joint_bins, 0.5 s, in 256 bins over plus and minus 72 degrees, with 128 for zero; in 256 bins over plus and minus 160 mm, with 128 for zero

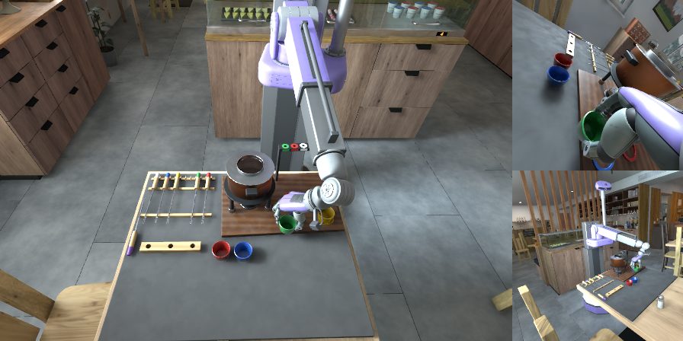R joints -16 75 203 -30 -97 127, 666 75 83, 1 0 -100, -32 -95 0, 45, tips 15 14 122, 24 73 123, 6 74 123, -8 28 67, -17 30 58. Torso joints 697. Base. Camera 1182 55 841, -68 -11 -72, -19 98 3

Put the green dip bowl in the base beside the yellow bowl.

114 128 67 132 124 136 81 128 132 127 128 126 128 128 126 128 128 128 126 128 129 128 128 128 128 128
